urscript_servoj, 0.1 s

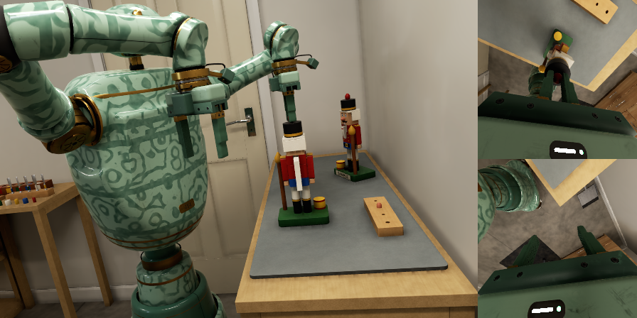R joints 135 40 -110 119 148 -99 13, 391 -160 1122, 0 -1 -100, 100 -2 0, 76. L joints 124 55 -97 122 149 -116 144, 388 227 1117, 0 0 -100, 62 -79 0, 16. Torso joints 327. Base. Camera 838 -671 1255, -57 79 -23, 82 55 -15
servoj([2.3628, 0.7033, -1.9209, 2.0717, 2.5812, -1.7331, 0.2275]) # right
rq_move(79) # right
servoj([2.1576, 0.9565, -1.6894, 2.1325, 2.5984, -2.0241, 2.5137]) # left
rq_move(217) # left
set_torso([0.327])
set_base([0.000, 0.000, 0.0000])

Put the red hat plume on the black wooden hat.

servoj([2.1474, 0.9620, -1.6902, 2.1367, 2.5847, -2.0175, 2.5087]) # left
rq_move(255) # left
set_base([0.000, 0.000, 0.0002])
